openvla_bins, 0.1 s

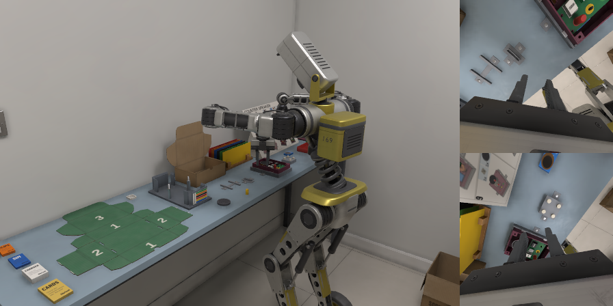R 278 -89 2065, 0 95 32, 100 1 -1, 36. L 155 48 1808, 1 94 33, 99 3 -11, 36. Base. Camera 727, 0 -95 -32

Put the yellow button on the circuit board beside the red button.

128 128 128 128 128 128 83 118 134 113 122 120 126 82 128 128 128
